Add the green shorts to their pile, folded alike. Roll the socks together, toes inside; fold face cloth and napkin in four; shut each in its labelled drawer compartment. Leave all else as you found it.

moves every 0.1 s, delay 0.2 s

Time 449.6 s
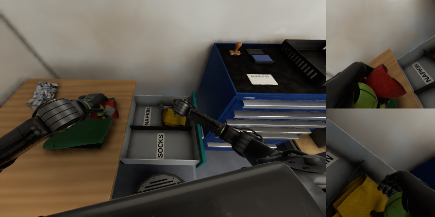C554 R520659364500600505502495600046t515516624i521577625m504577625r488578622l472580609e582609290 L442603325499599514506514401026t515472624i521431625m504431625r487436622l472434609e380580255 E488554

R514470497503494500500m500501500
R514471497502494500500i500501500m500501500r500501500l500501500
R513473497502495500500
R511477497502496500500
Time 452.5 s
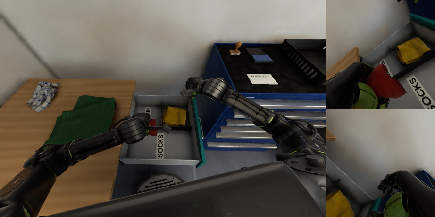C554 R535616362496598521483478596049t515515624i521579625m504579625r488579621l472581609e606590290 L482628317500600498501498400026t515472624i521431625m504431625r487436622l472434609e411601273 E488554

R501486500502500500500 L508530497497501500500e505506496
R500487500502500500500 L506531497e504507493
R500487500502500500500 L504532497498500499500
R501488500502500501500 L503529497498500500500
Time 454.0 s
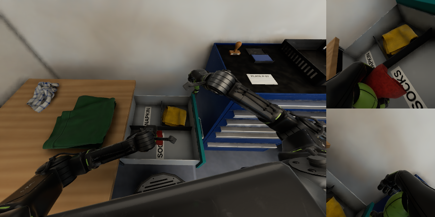C554 R536606364495596526484474595049t515515624i521579625m504579625r488579621l472581609e607586291 L488654315499600491500491400026t515472624i521431625m504431625r487436622l472434609e415608267 E488554

hold
R500494500501500500500 L501513499499500499500
R500490500502500500500 L502528498
R501489499502500500500 L501533498498500500500
R501490499502500500500 L501531498e506505497
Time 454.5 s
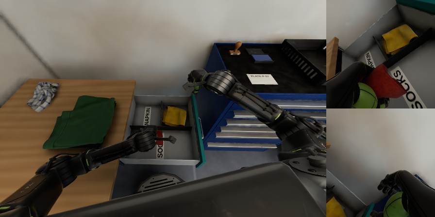C554 R536605364495596526484473595049t515515624i521579625m504579625r488579621l472581609e607586291 L488657315500599490500490401026t515472624i521431625m504431625r487436622l472434609e416608267 E488554

R500491500502500500500 L501528498499500500500e505504498
R500492500502500500500 L500524499499500500500e505504497
R500494500 L500518499499500500500
R499496499 L499512499
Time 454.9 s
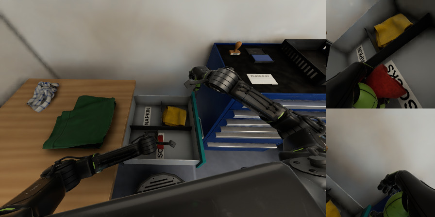C554 R537601364495596529484470594049t515515624i521579625m504579625r488579621l472581609e608585292 L489671315500599487500487401026t515472624i521431625m504431625r487436622l472434609e418611264 E488554

R499497499 L499506499
hold
hold
hold
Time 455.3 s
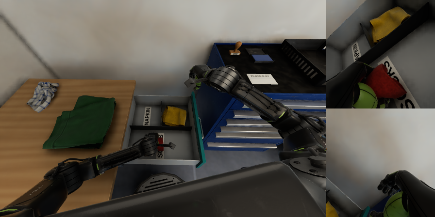C554 R537600364495595530484469594049t515515624i521579625m504579625r488579621l472581609e608585292 L489677315500599486500486401026t515472624i521431625m504431625r487436622l472434609e420612263 E488554

hold
L500502499501500500500t500501500r500499500
L500504499502500500500t500504500i500498500m500498500r500496500l500496500
L500503499503500499500t500510500i500493500m500493500r500490500l500488500
Lt500507500i500496500m500496500l501490500
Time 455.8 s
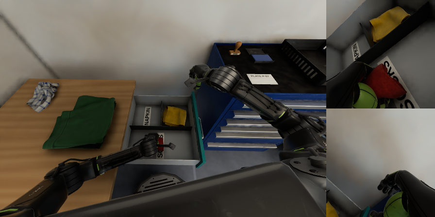C554 R537600364495595530484469594049t515515624i521579625m504579625r488579621l472581609e608585292 L489678315500599487500487401027t515473624i521431625m504431625r487436622l472434609e420612263 E488554

L499499500501500500500t500510500i500492500m500492500r500489500l501489500
L499498501502500500500t500505500i500496500m500496500r500494500l500495500
Lt500508500i500492500m500492500r500491500l500492500
L499499500501500500500t500504500i500496500m500496500r500495500l500496500
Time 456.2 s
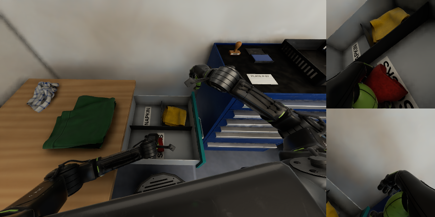C554 R537600364495595530484469594049t515515624i521579625m504579625r488579621l472581609e608585292 L489679315500599490500490401045t515483624i521423626m504423625r487424622l473421610e420613262 E488554

L499499500501500500500t500506500i500494500m500494500r500493500l501496500
L500499500502500500500t500504500m500496500l500497500
L500499500t500506500i500494500m500494500r500494500l500497500
L500499500501500500500t500505500l500495499
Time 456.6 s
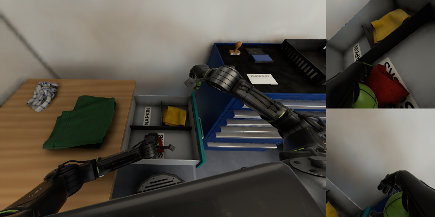C554 R537600364495595530484469594049t515515624i521579625m504579625r488579621l472581609e608585292 L489678316500600492500492400058t515490624i521417626m504417625r487416622l473415610e420613262 E488554

L499499500501500500500t500505500i500495500m500495500r500495500l500495499
L499499500501500500500t500505500i500495500m500495500r500495500l500494498
L499499500502500500500t500505500i500495500m500495500r500495500
Lt500506500i500495500m500494500r500495500l500495498
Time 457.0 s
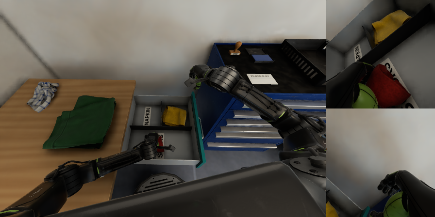C554 R537600364495595530484469594049t515515624i521579625m504579625r488579621l472581609e608585292 L489678316500600493500493400068t515495625i521411626m504412625r487411622l472409609e420613262 E488554

Li500496500r500496500l500496498
L500499499501500500500t500505500i500495500m500495500r500495500l500495498
hold
L500499499501500500500t500505500i500495500m500495500r500495500l499495497
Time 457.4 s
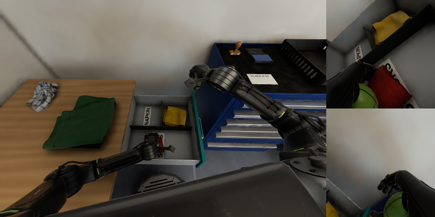C554 R537600364495595530484469594049t515515624i521579625m504579625r488579621l472581609e608585292 L489678316500600495500495400083t515502625i521404626m504404626r487404622l473404607e420613261 E488554

hold
L500499498501500500500t500505499i500496499m500495500r500495499l499495497
hold
L499499499501500500500t500504499i500496499m500495500r500495500l499494497
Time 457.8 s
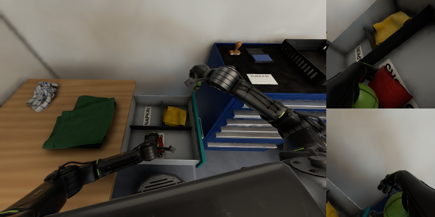C554 R537600364495595530484469594049t515515624i521579625m504579625r488579621l472581609e608585292 L489678316500600497500497400094t515508624i522398626m504399626r487399622l473402606e420613261 E488554

L499496500
L499492499501500500500l500496498
L499482499
L499472499501500500500e493494506
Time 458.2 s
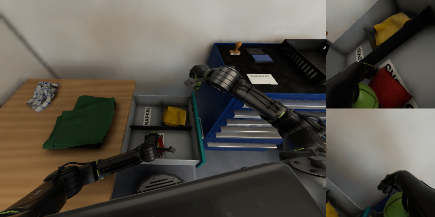C554 R537600364495595530484469594049t515515624i521579625m504579625r488579621l472581609e608585292 L489677316500600498500498400096t515512623i522394624m504394626r487393622l472397603e420614261 E488554

L499467500e492492508
L499466500501500500500t500499500i499501500m500501499r500502500l500501500e494493507
L496467499502499500500e493494505
L493468500503498500500t500498501i500502501m500503500r500502500l500501501
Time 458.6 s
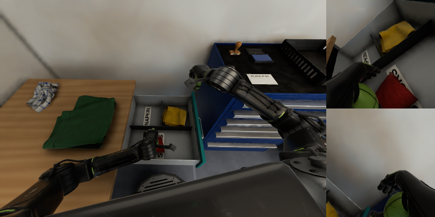C554 R537600364495595530484469594049t515515624i521579625m504579625r488579621l472581609e608585292 L489665316500600499500499400096t515512623i522394624m504394626r487393622l472396602e417612262 E488554

L492468500503498500500l500502502
L492468500502498500500t500498501i500503501m500503500r500502500l500503502
L491468500502498500500l500501501
L492468500503498500500t500498501m501500500r500503500l499500500e495493507
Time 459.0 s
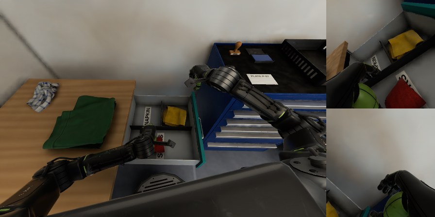C554 R537600364495595530484470594049t515515624i521579625m504579625r488579621l472581609e608585292 L486651316500600503502503400096t515510624i521396625m504396625r487396622l472398604e414609264 E488554

L492468500503497500500t500493502i500502501m500501501l500499500e496492509
L492468500503497501500t500497500i500502500m500503500r500503500l500501501
L491468500503498501500t500493502i500504501m500503500
L492470500502498500500t500483503i500509502m500505500
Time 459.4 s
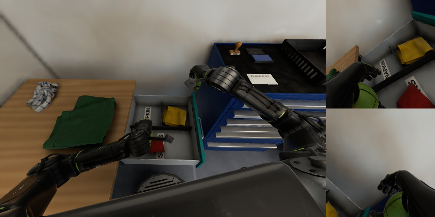C554 R537600364495595530484470594049t515515624i521579625m504579625r488579621l472581609e608585292 L483637317500600508506508400092t515506625i521399626m504398626r487399622l472399604e412606267 E488554

L495482499501499500500t501471502i500515502m500508500
Lt500504499i500499499m500501500
L499499499t500502499i500499499m500501500
Lt499521497i500489498m500495500
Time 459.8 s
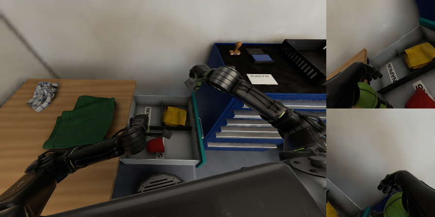C554 R537600364495595530484469594049t515515624i521579625m504579625r488579621l472581609e608585292 L480627317499599510508510401061t516485628i521412628m504405625r487400622l472400605e411604269 E488554

B500500499
Lt500510498i500495499 B504502489
B510504472
B515506459
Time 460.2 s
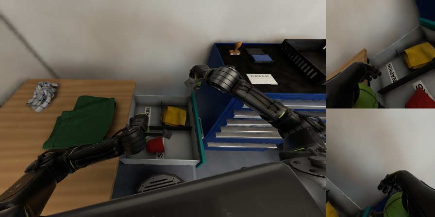C554 R537600364495595530484469594049t515515624i521579625m504579625r488579621l472581609e608585292 L480627317499599510508510401085t515502626i521402626m504402625r487400622l472400605e411604269 E488554

B515506457
B512505466
B506502483
hold
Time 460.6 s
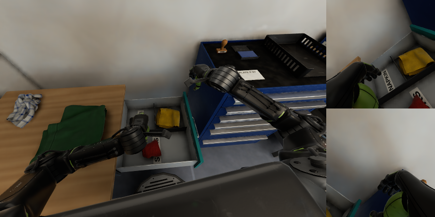C554 R537600364495595530484470594049t515515624i521579625m504579625r488579621l472581609e608585292 L480628317499599510508510401090t515506625i521401625m504401625r487400622l472400605e411604269 E488554

hold
hold
hold
hold
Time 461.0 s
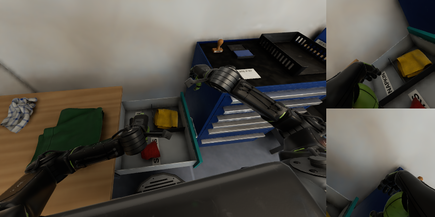C554 R537600364495595530484469594049t515515624i521579625m504579625r488579621l472581609e608585292 L480627317499599511508511401090t515506625i521401625m504401625r487400622l472400605e411604269 E488554

hold
hold
hold
L493494500501499500500t500498500i500501500m500501500r500501500l500501500
